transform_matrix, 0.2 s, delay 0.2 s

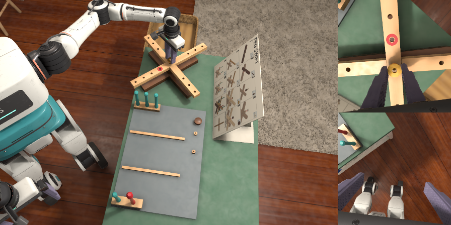R 436 -61 328, 0 0 -100, 0 -100 0, 128. L 122 712 130, 0 0 -100, -100 1 0, 29. Base. Camera 766 149 1172, -35 31 -88, 63 78 2
right matrix: 1.000 -0.001 0.000 0.436 -0.001 -1.000 0.001 -0.061 0.000 -0.001 -1.000 0.328; gripper: 0.128
left matrix: -0.007 -1.000 0.003 0.122 -1.000 0.007 0.001 0.712 -0.001 -0.003 -1.000 0.130; gripper: 0.029
base: 0.000 0.000 0.000

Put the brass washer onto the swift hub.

left matrix: -0.008 -1.000 0.003 0.123 -1.000 0.008 0.000 0.712 0.000 -0.003 -1.000 0.130; gripper: 0.000
